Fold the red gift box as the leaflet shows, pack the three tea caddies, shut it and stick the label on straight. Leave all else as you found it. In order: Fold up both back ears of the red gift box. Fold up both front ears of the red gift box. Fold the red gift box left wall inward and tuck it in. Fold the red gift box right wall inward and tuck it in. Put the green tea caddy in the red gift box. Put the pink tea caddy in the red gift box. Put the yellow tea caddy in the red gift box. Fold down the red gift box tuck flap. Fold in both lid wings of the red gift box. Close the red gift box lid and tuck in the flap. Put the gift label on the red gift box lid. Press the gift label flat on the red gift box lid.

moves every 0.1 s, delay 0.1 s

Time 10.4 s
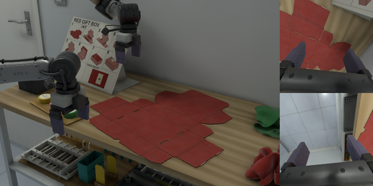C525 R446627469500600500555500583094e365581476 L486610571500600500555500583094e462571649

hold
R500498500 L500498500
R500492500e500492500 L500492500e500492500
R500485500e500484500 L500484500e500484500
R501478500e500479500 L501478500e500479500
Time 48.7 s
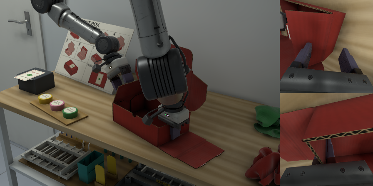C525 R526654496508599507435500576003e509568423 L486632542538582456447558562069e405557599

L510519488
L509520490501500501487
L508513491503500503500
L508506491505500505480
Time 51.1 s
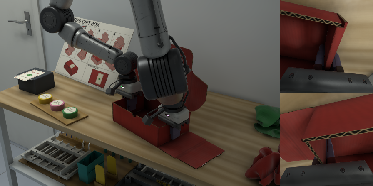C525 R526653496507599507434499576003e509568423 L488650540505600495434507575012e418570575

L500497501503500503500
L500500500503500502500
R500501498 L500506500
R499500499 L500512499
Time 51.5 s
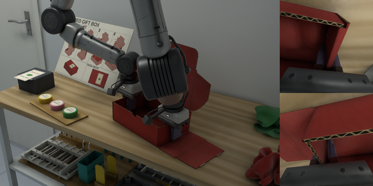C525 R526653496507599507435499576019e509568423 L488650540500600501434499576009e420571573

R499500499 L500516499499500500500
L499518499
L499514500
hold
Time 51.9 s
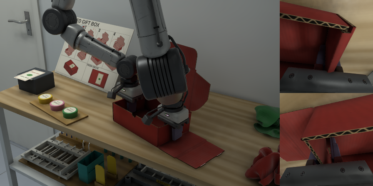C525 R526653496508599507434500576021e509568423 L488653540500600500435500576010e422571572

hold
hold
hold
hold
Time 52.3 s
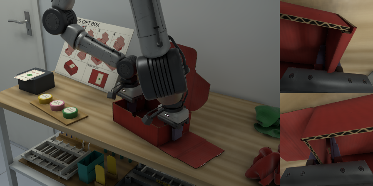C525 R526653496508599507434500576021e509568423 L488653540500600500435500576010e421571572

hold
hold
hold
hold
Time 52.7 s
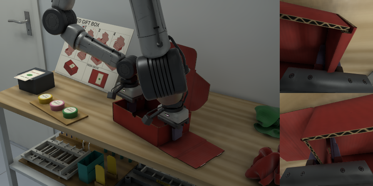C525 R526653496508599507434500576021e509568423 L488653540500600500435500576010e421571572

L499511500500500500497
hold
hold
hold
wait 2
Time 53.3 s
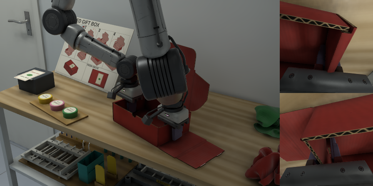C525 R526653496508599507434500576021e509568422 L488653540500600500435500576009e422571572

hold
hold
R500499499
R500498499500500500479
R500498498
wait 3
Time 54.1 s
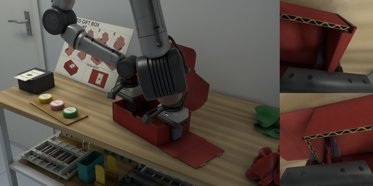C525 R526653496508599507434500576021e509568422 L488653540500600500435500576009e422571572

hold
hold
hold
hold
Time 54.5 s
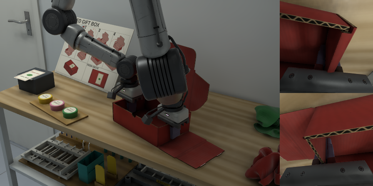C525 R526653496508599507434500576003e509568422 L488653540500600500435500576009e422571572

R499501499
R499502498 L500510500500500500506
L500505500
L500499500
L500495500
L499492501
L499495500
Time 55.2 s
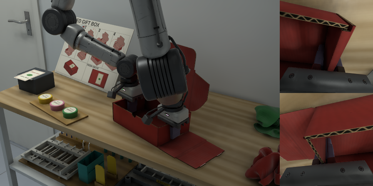C525 R526653496508599507435500576003e509568422 L488651540500600500435500576015e420571572

Le501500504
hold
hold
hold
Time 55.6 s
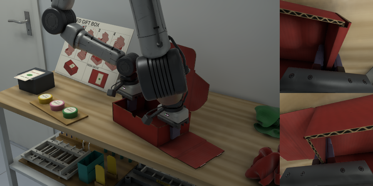C525 R526653496508599507435500576003e509568422 L487650540500600500434500576015e421571573

hold
hold
L500501500
hold
hold
hold
L500500500500500500492
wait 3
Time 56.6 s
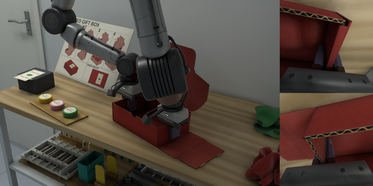C525 R526653496508599507434500576003e509568422 L488650540500600500435500576015e421571573

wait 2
L499503500
L499507500
L499511499
L499514499
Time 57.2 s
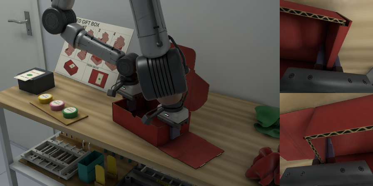C525 R526653496508599507434500576003e509568422 L488651540500600500435500576010e421571573

L499514499
hold
hold
hold
R500500499 L500500499
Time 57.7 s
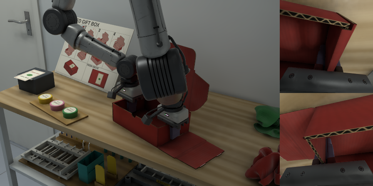C525 R526653496508599507434500576003e509568422 L488652540500600500435500576009e422571573

hold
hold
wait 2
R500500500500500500517 L500500500500500500514
hold
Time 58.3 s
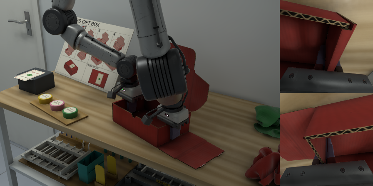C525 R526653495508599507434500576003e509568422 L488652540500600500435500576009e422571573

hold
hold
hold
hold
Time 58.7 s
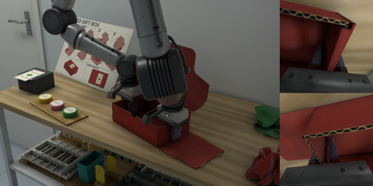C525 R526653495508599507434500576019e509568422 L488652540500600500435500576023e421571573

R500500500499500501500 L500501501502500501500
R501502500496500505500 L497502503506500506500
R502503500493500507500 L496502504510500509500
R502504500495500505500 L497503502507500506500
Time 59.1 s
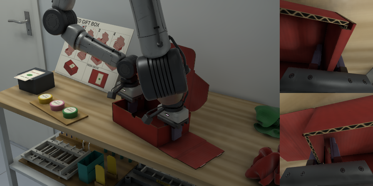C525 R526653495505600504434500576020e510568423 L487652540496600504435495576023e422572572

R500504499 L498505501503500503500
R500503498 L498507500
L499509500
hold
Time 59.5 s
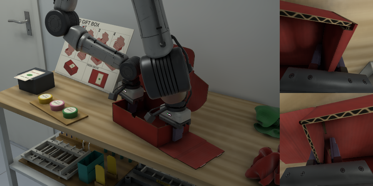C525 R526654495500600500434500575020e511568425 L487653541491599510435487575023e425572570

hold
hold
hold
L499506500500500500500
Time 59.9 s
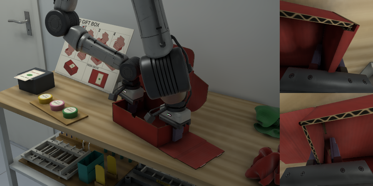C525 R526654495501600501434500575020e511568425 L487653541491599510435487575023e424572570

L501500497495500496500
R500495500 L502489495491500492500
R500463501 L501463496493500493500
R502432498500501501480 L503441497e482492508
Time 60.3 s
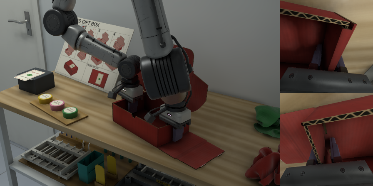C525 R526652495500600500434500575020e512567422 L487649540499600501435499576023e419570573

R514439483500502500500 L514449484
R526465470499502500500 L526470471
R535489459499503500500 L530498465
R538506457500503500500 L527523470
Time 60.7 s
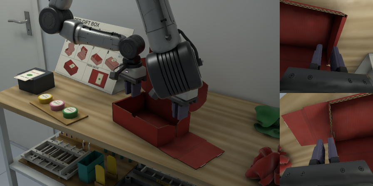C525 R533630487500600500436500577003e517559409 L494631531501600500435501576023e424572566

R535522459500503500500e511483482 L516544482
R532533462500503500500 L505553494
R531538465500503500500 L499545501
R529536467500503500500 L499530502
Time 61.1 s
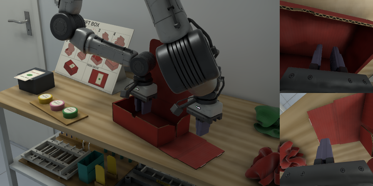C525 R548641469500600500440500580000e520554404 L500650525500600500435500576023e433574560

R518522479 L500517500
R506508493 L500510500
L499505500
hold
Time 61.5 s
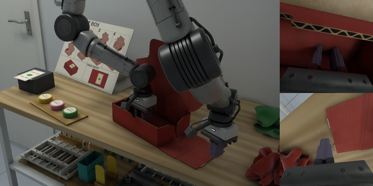C525 R554649462500600500442500581000e521554405 L500656525500600500435500576023e435575560

R500499499
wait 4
R500500499
hold
hold
hold
R500511500 L499507500
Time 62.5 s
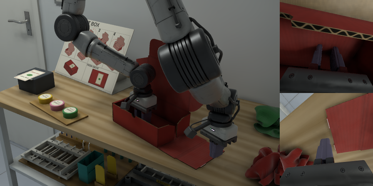C525 R554649462500600500442500581000e521554405 L500656525500600500435500576023e435575560

R500522501 L499508500
R500519501
R500509500
R497503503 L499509500
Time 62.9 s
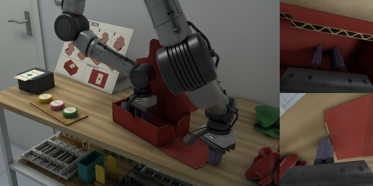C525 R554656462500600500442500581000e520557409 L500656525500600500435500576023e435575560

R493501507500499501500
R494499505496500505500
R496498504492500511500
R496497504491500514500
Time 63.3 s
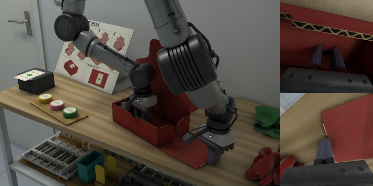C525 R553656463493600493441501581000e522558413 L500656525500600500435500576023e435575560

R495497504491500514500
R495497504491501514500
R495496504493500514500
R496496505500496512500
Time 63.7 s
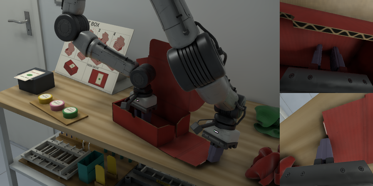C525 R553654463474594480441500581000e527560420 L500656525500600500435500576023e435575560

R496496506507493510500
R496497506512494511500
R496497505515496512500
R497497504515497512500
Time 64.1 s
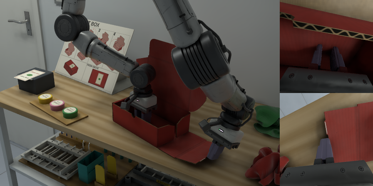C525 R552653464462592488435483574000e529559420 L500656525500600500435500576023e435575560

R497496504515497512500
R497496504515498513500
R496494504515500512540
R493482509513504508540
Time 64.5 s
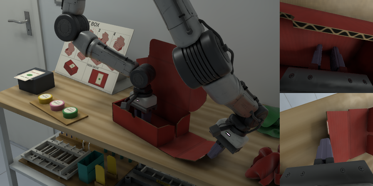C525 R552651465447584506438456566000e530559420 L500656525500600500435500576023e435575560

R490469513511507503540
R488466514512509497540e487487465
R488469513513510494540
R485471515512510492540
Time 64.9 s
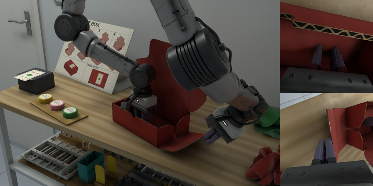C525 R548639470448581527445445563009e526556411 L500656525500600500435500576023e435574560

R482471519510509491540
R478474523507506493540
R475481527504504496536
R474491530
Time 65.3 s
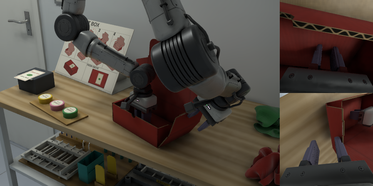C525 R540628479462582542446443562045e518551400 L500656525500600500435500576023e435574560

R474501529
R478510524
R483516517
R487518513
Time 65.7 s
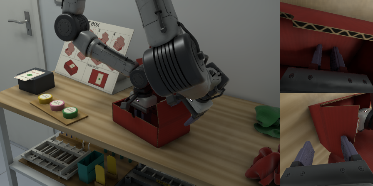C525 R529630492463582544446443562068e513557405 L500656525500600500435500576023e435574560

R488519512
R490520510
R491520509499500499488
R492514508497500498500
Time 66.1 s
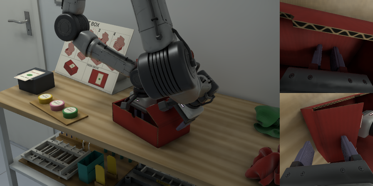C525 R524638497463582544447443562068e510562411 L500656525500600500435500576023e435574560

R492507508495500496481
R495508504491500492500
R499513500487500489470 L499508500
R501517498486500487500 L499507500e503502504
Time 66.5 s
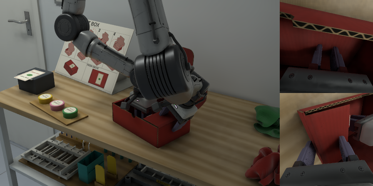C525 R523642499472590532441457568051e509564415 L500656525500600500435500576023e435574560

R500518499486500487490 L499506500
R499517499487500488490 L499505500
R499517499487500489475
R503513496486500488500
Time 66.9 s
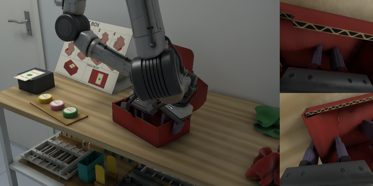C525 R523648498489599513436483575040e506568421 L500656525500600500435500576023e435575561

R505508494487500488500
R504505495492500493500
R503503496497500498490
R503503496499500499490
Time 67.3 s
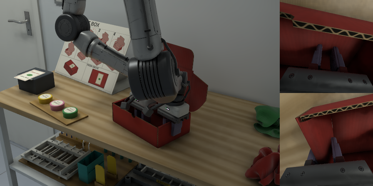C525 R524649497499600501435499576025e504570424 L500656525500600500435500576023e435575561

R503503496499500499490
R503502496502500502500
R503501496504500504500
R503500496504500503490
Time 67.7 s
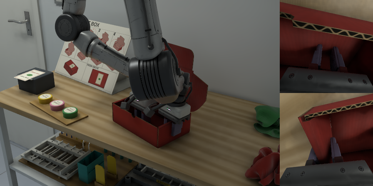C525 R525649496496600505435493576021e505569423 L500656525500600500435500576023e435575561

R503499496501500501490
R502499496498500498500
R502499497495500496500
R502499498494500495500
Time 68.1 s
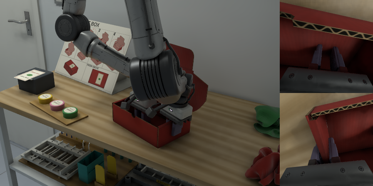C525 R525649496496600505435494576014e505569422 L500656525500600500435500576023e435575561

R502500498495500496500
R502506498497500497495
R501513498
R501519498
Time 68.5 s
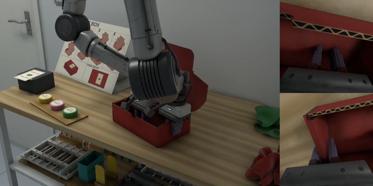C525 R526650495500600500435500576011e505569424 L500656525500600500435500576023e435575561

R500520498
R499514499
hold
hold
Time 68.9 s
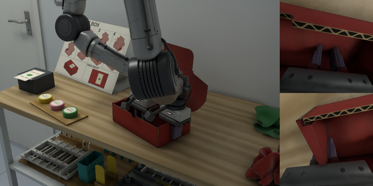C525 R526653495501600500435500576010e504570425 L500656525500600500435500576023e435575561

hold
R500500500500500500500
hold
hold
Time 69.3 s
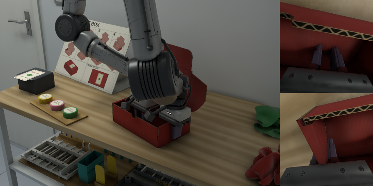C525 R526652495501600500435501576010e504570425 L500656525500600500435500576023e435575561

hold
R500500500
hold
hold
hold
R500500500500500500511
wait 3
L499505501500500500540
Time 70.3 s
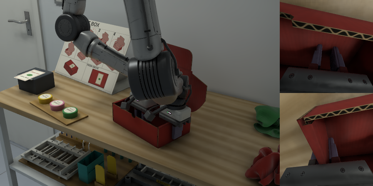C525 R526652495501600500435500576021e504570425 L500656525500600500435500576023e435575561

R499492499500500501500 L499488501500500500540
R499478499 L499460501500501500540
R499465499 L495444500500509500540
R500457500 L489447502500522500540e485498523
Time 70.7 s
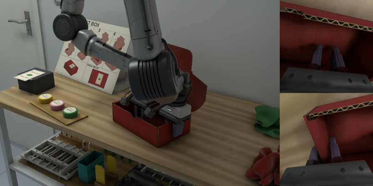C525 R526648495500600500435500576021e505569423 L500648525500600500435500576023e432574561

R501458498 L475462504500530500540e485497533
R503466496499500500480 L460480506501533500539e480493538
R505474490 L449492506501534501500
R509479485 L446497507500534501500
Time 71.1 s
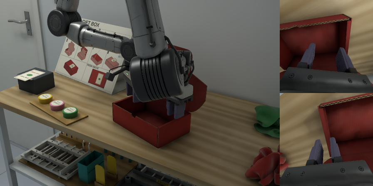C525 R527629494500600500435500576021e507565415 L487631527500600500475500597062e422571578

R512483480 L448499507500533500500
R513487478 L448500507500532500500
R513488477 L447500506500532501500
R513488477 L447500507500533501500
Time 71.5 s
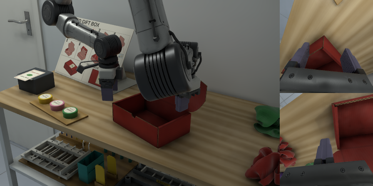C525 R531622485500600500435500576000e510560407 L464630530500600500524500597078e414564594

R514488477 L449505507500533500500e494486530
R514488478 L451512507500532500500
R511491483 L454524506500526500500
R504496492 L456536505500518501500
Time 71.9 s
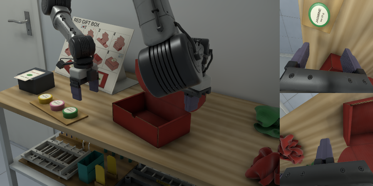C525 R537617475500600500435500576000e512553399 L443633533500600500567500574078e412559604

L467531504500510501500
L486514502
hold
hold
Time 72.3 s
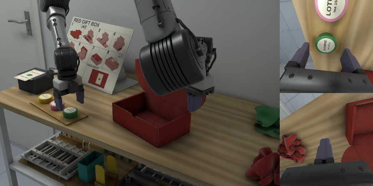C525 R537616474500600500435500576000e512553398 L431643535500600500576500565078e411559604

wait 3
L501500500
hold
hold
L500502500
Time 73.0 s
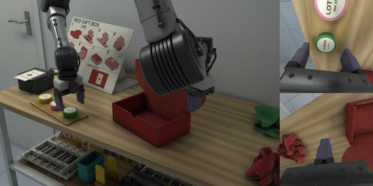C525 R537616474500600500435500576000e512553398 L432643535500600500576500566078e411559604

L498511500
L497520501
L498520500
L500515500500500500475
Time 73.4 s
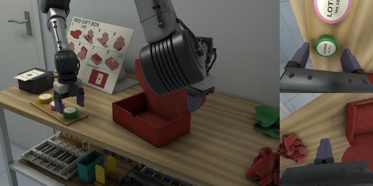C525 R537616474500600500435500576000e512553398 L431649535500600500576500566078e412561602

L500508500
hold
hold
hold
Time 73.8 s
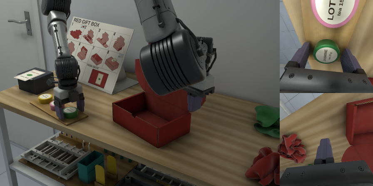C525 R537616474500600500435500576000e512553398 L431652535500600500576500566074e412561601

hold
hold
hold
L500496500
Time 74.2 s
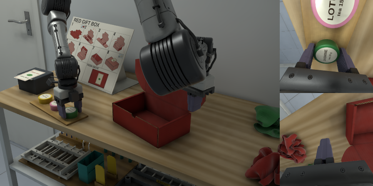C525 R537616474500600500435500576000e512553398 L431652535500600500576500566057e412561601

L500474500e496493512
L503451499e492488518
L515448496e496492512
L531458490e506503500
